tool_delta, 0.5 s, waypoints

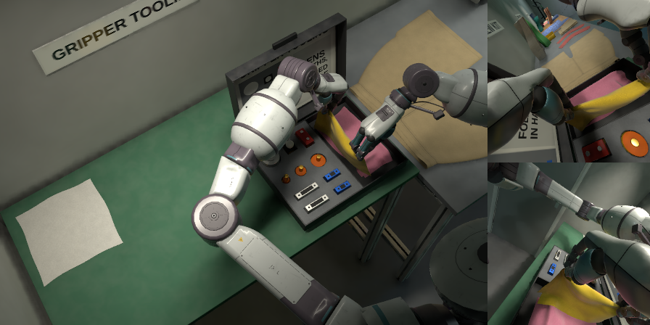R 289 1346 787, -25 95 -17, -80 -30 -52, 0, tips 23 61 149, 30 75 154, 6 59 152. L 202 1359 952, -1 100 0, -83 -1 -55, 0, tips 19 -46 154, 26 -63 155, 5 -59 154. Base. Camera 1490, -4 87 49, 100 4 0

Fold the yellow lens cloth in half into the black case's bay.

R503499494504499522500t501511495i499491496m500497499 L500500499t505474491i503518493m501506497 B500500500
